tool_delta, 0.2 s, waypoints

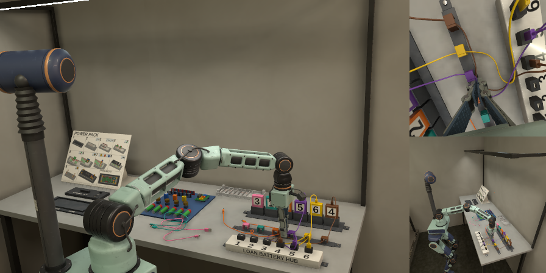R 258 769 1409, 1 100 0, -50 1 -87, 1. Base. Camera 1644, -2 26 97, 100 6 0

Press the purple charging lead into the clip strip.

R500500500500500499499 B500500500
